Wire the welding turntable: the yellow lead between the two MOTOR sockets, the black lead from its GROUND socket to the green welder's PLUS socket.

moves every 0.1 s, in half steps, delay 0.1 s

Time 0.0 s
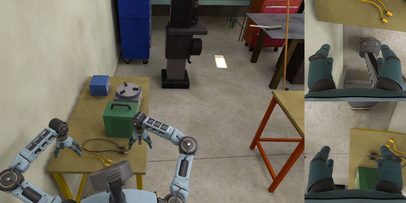C540 R488764459500600500400500491112t519434631i519566631m481566631r481434631e553718418 L387755437500600500600500510112t519566631i519434631m481434631r481566631e356715368

R502500498 L502498498
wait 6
R502498498
hold
hold
R502494498 L502494498
R502484498e498486500 L502484498e502484502
R502468498e498470500 L502466498e502468502
R502450498e498456500 L502450498e502454502
R502440496e498450500 L502440496e502448504
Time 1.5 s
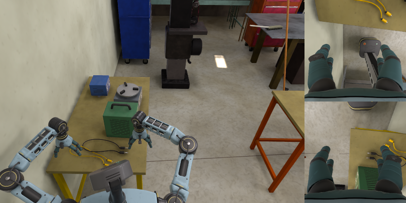C540 R488761459500600500400500491112t519434631i519566631m481566631r481434631e553714418 L387751437500600500600500510112t519566631i519434631m481434631r481566631e356711368

R502438496e498446500 L502440496e502446504
R502444498e498446502 L502442498e502446504
R502444498e498446502 L502444498e502444504
R502444500e498446502 L502444498e502444504
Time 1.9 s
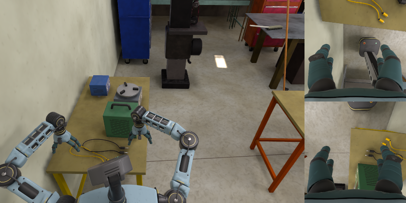C540 R488751459500600500400500491112t519434631i519566631m481566631r481434631e552705418 L387742437500600500600500510112t519566631i519434631m481434631r481566631e356702368

R502444498e498446502 L502444498e502444502
R502446498e498448502 L502446498e502444502
R502446498e498448500 L502446498e502444502
R502452498e498450502 L502450498e500448502
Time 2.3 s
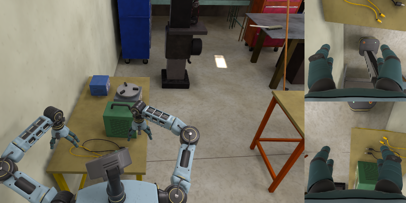C540 R488741459500600500400500491112t519434631i519566631m481566631r481434631e552696418 L387732437500600500600500510112t519566631i519434631m481434631r481566631e356692368

R502462498e500454502 L502460498e498452502
hold
hold
hold
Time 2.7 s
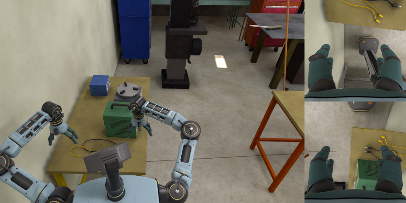C540 R488736459500600500400500491112t519434631i519566631m481566631r481434631e553690418 L387727437500600500600500509112t519566631i519434631m481434631r481566631e356687368

hold
hold
B500497503
B500493508
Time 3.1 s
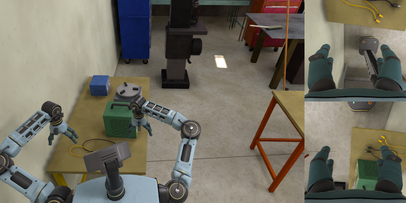C540 R488736459500600500400500490112t519434631i519566631m481566631r481434631e553690419 L386727436500600500600500510112t519566631i519434631m481434631r481566631e356687367

B500489514
B500485520
B501480525
B501475530
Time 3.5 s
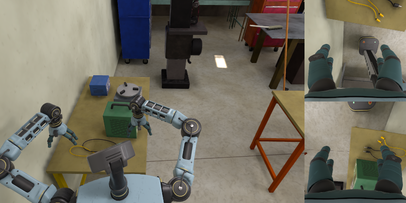C540 R488736461500600500401500485112t519434631i519566631m481566631r481434631e555690424 L387727432500600500599500515112t519566631i519434631m481434631r481566631e361686361

B501472535
B501468540
B502464545
B502460549
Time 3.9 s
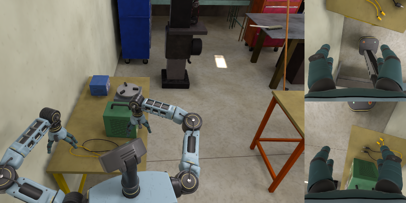C540 R486736464500600500404500473112t519434631i519566631m481566631r481434631e557690435 L390727423500600500596500527112t519566631i519434631m481434631r481566631e372687350

B502457554
B502453558
B503450562
B503447565
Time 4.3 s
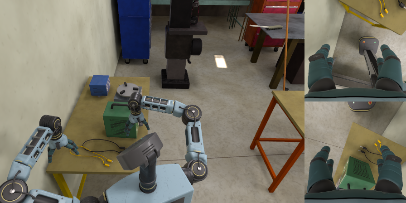C540 R484736467500600500410500456112t519434631i519566631m481566631r481434631e558690451 L396727410500600500590500544112t519566631i519434631m481434631r481566631e391687335

B504445569
B504442572
B504440575
B505438577
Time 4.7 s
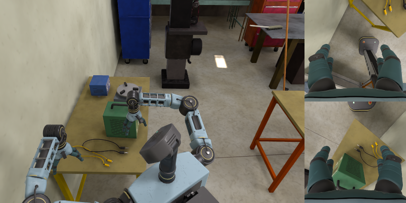C540 R479736471500600500422500438112t519434631i519566631m481566631r481434631e555690472 L406727397500600500578500562112t519566631i519434631m481434631r481566631e418687322

B505436580
B505435582
B505434583
B505433583
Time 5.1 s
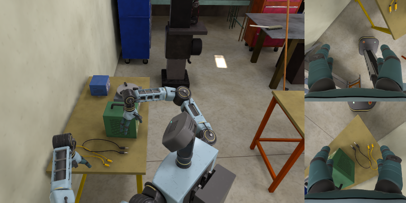C540 R474736474500600500440500420112t519434631i519566631m481566631r481434631e547690494 L421726384500600501560500580112t519566631i519434631m481434631r481566631e451687315

B505432584
B506432585
B506432586
B506432585
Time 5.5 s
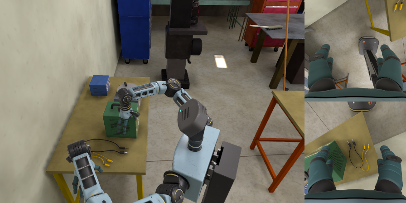C540 R467735476500600500462500407112t519434631i519566631m481566631r481434631e533690514 L440726375500600501538500593112t519566631i519434631m481434631r481566631e486687316

B505432584
B505433583
L504498502 B505435582
B505436580
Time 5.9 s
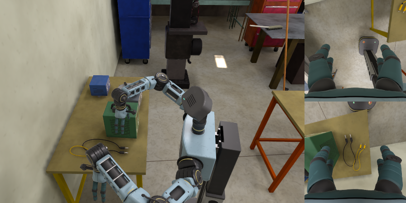C540 R460736476500600500487500401112t519434631i519566631m481566631r481434631e514690530 L459726372500600500513500599112t519566631i519434631m481434631r481566631e519687326

B505438578
B504440575
B504442572
B504444569
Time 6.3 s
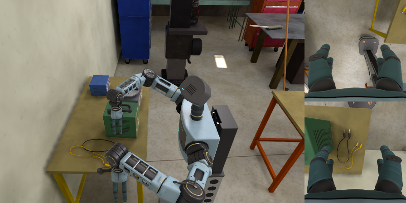C540 R454736475500600500510500401112t519434631i519566631m481566631r481434631e494690539 L477726373500600500490500599112t519566631i519434631m481434631r481566631e546687343

B504446566
B503449563
B502453559
B502457555
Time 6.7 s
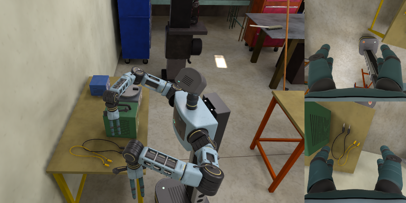C540 R449736473500600500529500404112t519434631i519566631m481566631r481434631e476690544 L492726378500600500471500596112t519566631i519434631m481434631r481566631e566687361

B502460550
B502463546
B501467541
B501471536
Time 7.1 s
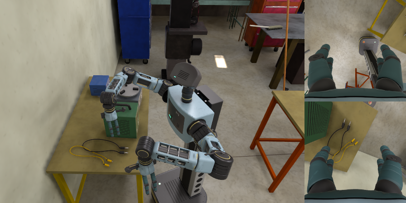C540 R446736470500600500543500410112t519434631i519566631m481566631r481434631e463690544 L502726382500600500457500590112t519566631i519434631m481434631r481566631e577687376

B501475531
B501480526
B500484520
B500488514
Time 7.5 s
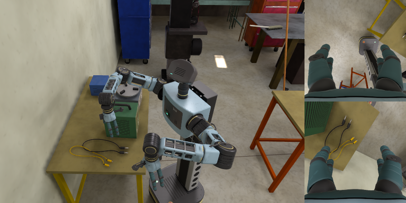C540 R444736469500600500550500413112t519434631i519566631m481566631r481434631e455690544 L507726386500600500450500587112t519566631i519434631m481434631r481566631e583687386

B500492509
hold
hold
hold
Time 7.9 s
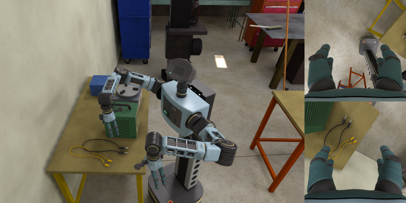C540 R444736469500600500551500414112t519434631i519566631m481566631r481434631e454690544 L508726387500600500449500586112t519566631i519434631m481434631r481566631e584687388

hold
hold
hold
R498512502500486500500t500504500i500496500m500496500r500504500
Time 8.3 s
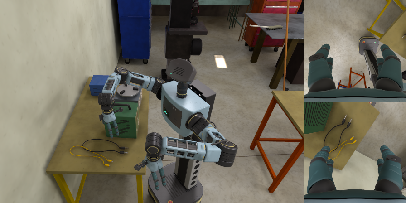C540 R444736468500600500551500414112t519434631i519566631m481566631r481434631e454690544 L508727386500600500449500586112t519566631i519434631m481434631r481566631e584687388

R496526500500470500500t500512500i500488500m500488500r500512500
R490548496500448500500t500512500
R486564495500432500500t500511500i500489500m500489500r500511500
R484576495500422500500t500511499i500490499m500490499r500510499
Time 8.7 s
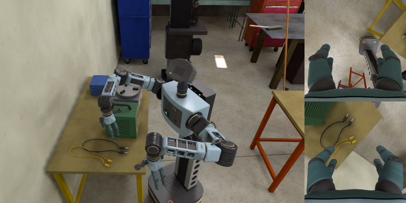C540 R443742468500600500571500429091t519447631i519554632m481554632r481446632e452694543 L508727386500600500449500586112t519566631i519434631m481434631r481566631e584687388

R484580495498416500500t500511496i500489498m500489498r500511498
R484580495498414500500t500511490i500489493m500489493r500511493
R484580495498412500500t500507492i500491491m500491491r500509491
R484580493498412502500t500504493i500494491m500494491r500506491
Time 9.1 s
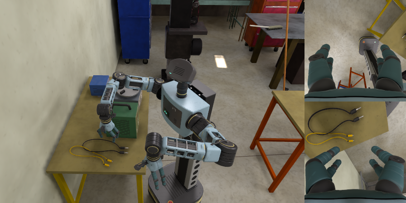C540 R440756466501600500596499471065t519460624i519541626m481541626r481459626e450701542 L508726386500600500449500586112t519566631i519434631m481434631r481566631e584687388

R482582493500412502500t500504499i500493499m500493499r500507499
R482582495500412502500t500501498i500499497m500499497r500501497
R482582495500414500500t500504499i500494499m500494499r500506499
R484580495498414500500t500499499i500501498m500501498r500499498
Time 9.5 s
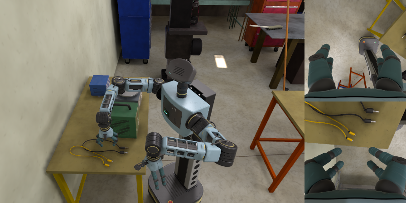C540 R436770465500600501598499521057t519463621i519537622m481537622r481463622e450708540 L508727386500600500449500586112t519566631i519434631m481434631r481566631e584687388

R484580493498412500500t500499499i500502498m500502498r500498498
R484580493498412502500m500503498r500497498
R484582495498412502500
R484582495498414502500t500499500
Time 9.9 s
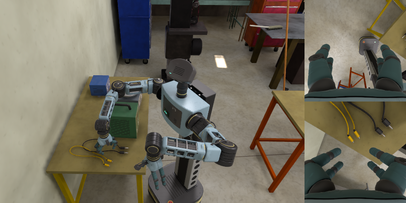C540 R433783463500600500575500566059t519463620i519538620m481538620r481462620e450715537 L508726386500600500449500586112t519566631i519434631m481434631r481566631e584687388

R484578495498416500500
R486564495498430500500
R490548496498446502500
R494530498500466502500
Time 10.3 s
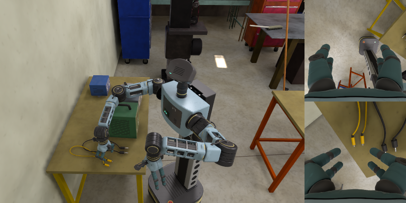C540 R431795462501600500541500591060t519462620i519538620m481538620r481462620e451721534 L508727386500600500449500586112t519566631i519434631m481434631r481566631e584687388

hold
hold
hold
hold
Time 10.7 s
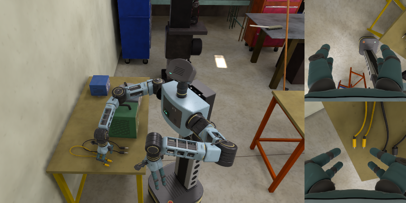C540 R430797461500600500534500594060t519462620i519538620m481538620r481462620e451722533 L508727386500600500449500586112t519566631i519434631m481434631r481566631e584687388

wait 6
R502498506
hold
hold
hold
hold
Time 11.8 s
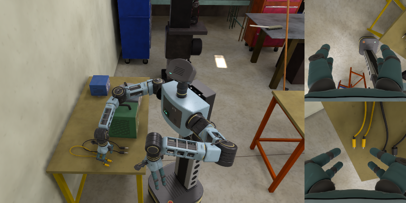C540 R431797462500600500534500594060t519462620i519538620m481538620r481462620e451722533 L508726386500600500449500586112t519566631i519434631m481434631r481566631e584687388

R490514500498510500500t500495510i500506511m500506511r500494511
R474532497498524500500t500497510
R456556494500540500500
R446572492500550500500t500498504
R456578496500542500500
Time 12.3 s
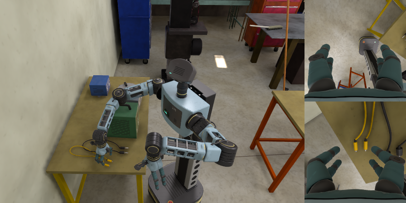C540 R426803461500600500547500588070t519458630i519545630m481544630r481456630e453727528 L508726386500600500449500586112t519566631i519434631m481434631r481566631e584687388

R474574499498528502500t500498501
R490560502
R496546502
R500528502
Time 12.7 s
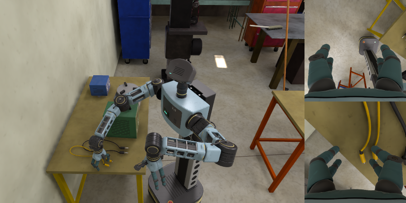C540 R421815460500600500561500579072t519456631i519545631m481544631r481456631e457734523 L508727386500600500449500586112t519566631i519434631m481434631r481566631e584687388

hold
R502504502
R502500504500500500500
hold
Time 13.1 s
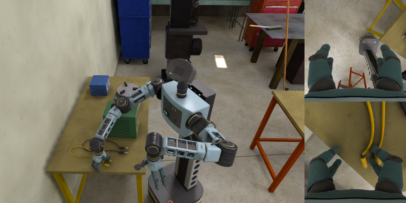C540 R421818460500600500561500579072t519456631i519545631m481544631r481456631e458735522 L508727386500600500449500586112t519566631i519434631m481434631r481566631e584687388

hold
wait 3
R500510502t500504492i500495492m500495491r500505491
R502520504
R502522504t500505491i500495491m500495491r500505491
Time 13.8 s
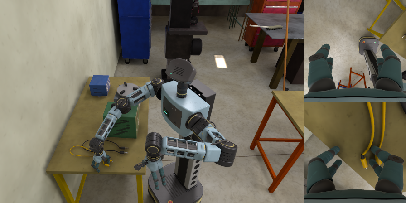C540 R421819460500600500561500579065t519460626i519541627m481540626r481460626e458736521 L508727386500600500449500586112t519566631i519434631m481434631r481566631e584687388

R502518502t500505492i500495492m500495492r500505492
R502512502t500506493i500494493m500494493r500506493
R502510502t500506494i500493494m500493494r500507494
R500508502t500507494i500492494m500493494r500507494
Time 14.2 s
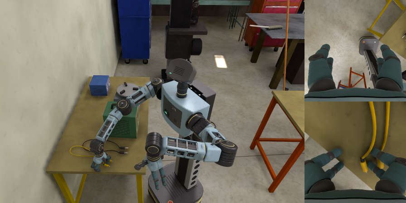C540 R421822460500600500561500579053t519466617i519535618m481534617r481466617e460737519 L509726386500600500449500586112t519566631i519434631m481434631r481566631e584687388

R500508502t500506495i500493495m500494495r500506495
R502508504t500505496i500494496m500495496r500505496
R502508504t500503497i500496496m500496497r500503497
R502506504t500503497i500497497m500497497r500503497
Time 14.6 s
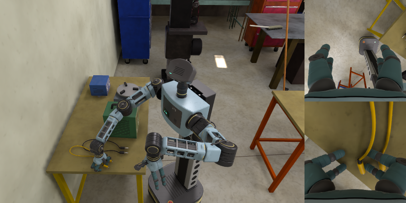C540 R421823460500600500561500579039t519473611i519528612m481527612r481472612e461738519 L508727386500600500449500586112t519566631i519434631m481434631r481566631e584687388

R502506504t500503498i500497498
Rt500503499i500497498m500497498r500503498
R502504504t500504500i500496499m500497499r500504499
Rt500504499i500496499m500496499r500504499
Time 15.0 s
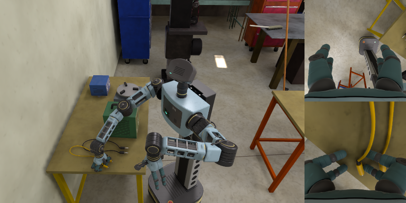C540 R421824460500600500561500579032t519477610i519525609m481525609r481476610e461739518 L508726386500600500449500586112t519566631i519434631m481434631r481566631e584687388

Rt500505500i500495500m500495500r500504500
R502502504t500505500i500495500m500495500r500505500
Rt500505500i500495500m500495500r500505500
Rt500505500i500495500m500495500r500505500
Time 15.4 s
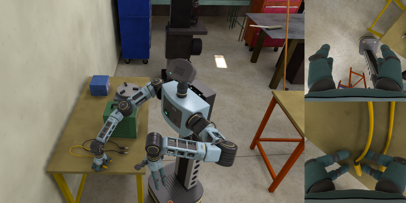C540 R421824460500600500561500579020t519483609i519519609m481519609r481481609e461739518 L508726386500600500449500586112t519566631i519434631m481434631r481566631e584687388

Rt500505500i500495500m500495500r500505500
Rt500505500i500495500m500495500r500505500
Rt500505500i500495500m500495500r500505500
Rt500505500i500495500m500495500r500505500
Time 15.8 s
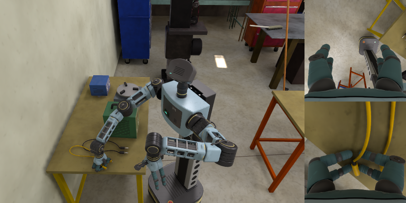C540 R421824460500600500561500579009t519489609i519514609m481514609r481486609e461739518 L508727386500600500449500586112t519566631i519434631m481434631r481566631e584687388

Rt500505500i500495500m500501500r500499500
Rt500505500i500495500m500501500r500499500
Rt500505500i500495500
Rt500505500i500495500
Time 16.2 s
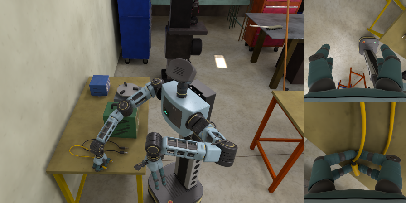C540 R421824460500600500561500579000t519495609i519509609m481514609r481486609e461739518 L508726386500600500449500586112t519566631i519434631m481434631r481566631e584687388

Rt500505500i500495500
Ri500495500
R500500504
R502488504i500494499
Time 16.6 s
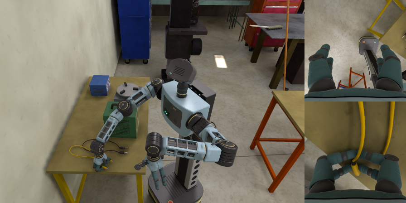C540 R421824460500600500561500579000t519497610i519508610m481514609r481485609e461739518 L509726386500600500449500586112t519566631i519434631m481434631r481566631e584687388

R502472504
R500452504i500493498
R502438504i500492497
R502436506t500507494i500491492m500493496r500507495
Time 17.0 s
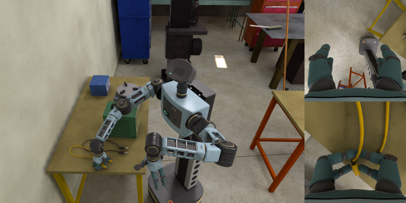C540 R421818460500600500561500579000t519496611i519507612m481514609r481485609e458735522 L508727386500600500449500586112t519566631i519434631m481434631r481566631e584687388

R502444504t500511490i500485485m500486490r500514490
R502464504t500514486i500480479m500482485r500518485
Rm500484487r500517487
Rt500513488i500481481r500516487
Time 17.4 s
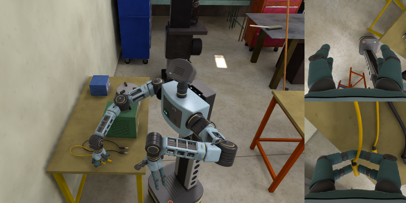C540 R421811460500600500561500579000t519497609i519506610m481511607r481488608e455731524 L508726386500600500449500586112t519566631i519434631m481434631r481566631e584687388

hold
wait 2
R495482516500504502500
R487462533498512506500e480468541
R476436559498520510500
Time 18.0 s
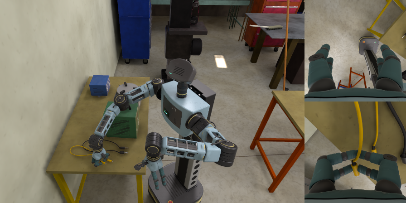C540 R420809461499600500562501579000t519497609i519506610m481511607r481488608e454729527 L508727386500600500449500586112t519566631i519434631m481434631r481566631e584687388

R469416579498528512500
R463400591497532514500
R462392598497534516500
R462390598497536516500
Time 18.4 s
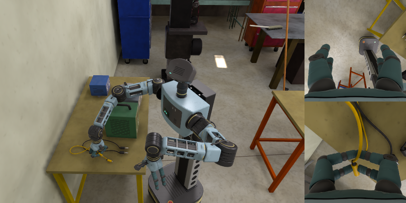C540 R415796473491600498573507568000t519497609i519506610m481511607r481488608e449719544 L508726386500600500449500586112t519566631i519434631m481434631r481566631e584686388

R460390600497536516500
R460390598497536516500
R460388600495536516500
R460388600495536516500
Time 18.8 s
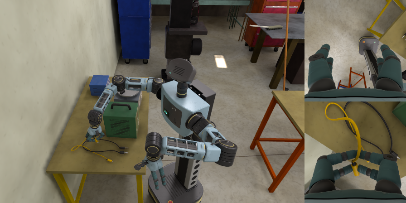C540 R407778489481598498584517552000t519497609i519506610m481511607r481488608e449710561 L508726386500600500449500586112t519566631i519434631m481434631r481566631e584686388

R460390600493536516500
R460390598493534516500
R458390598493534516500e526470563
R458390598491534516500
